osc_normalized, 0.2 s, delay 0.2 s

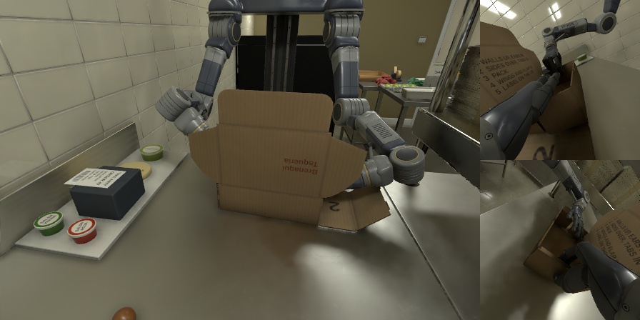R 533 -100 50, 5 12 -99, 9 99 13, 5, tips 16 39 123, 23 58 124, 6 59 123, -11 45 57, -22 42 51. L 530 116 16, -13 -52 -84, -18 85 -50, 29, tips 54 -104 74, 26 -143 96, 5 -153 102, -18 -145 98, -40 -123 86. Base. Camera 1102 37 404, -87 -16 -46, -18 98 0

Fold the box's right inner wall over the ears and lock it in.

[0.040, 0.005, 0.157, -0.022, -0.052, 0.021, 1.00, 0.003, -0.007, 0.006, 0.000, 0.000, 0.000, 0.000, 0.000, 0.000, 0.000, 0.000, 0.000, 0.000, 0.000, 0.000, 0.029, 0.008, 0.029, 0.006, -0.021, 0.000, 0.38, 0.000, 0.000, 0.000, 0.000, 0.000, 0.000, 0.000, 0.000, 0.000, 0.000, 0.000, 0.000, 0.000, 0.000, 0.000, 0.000, 0.000, 0.000]
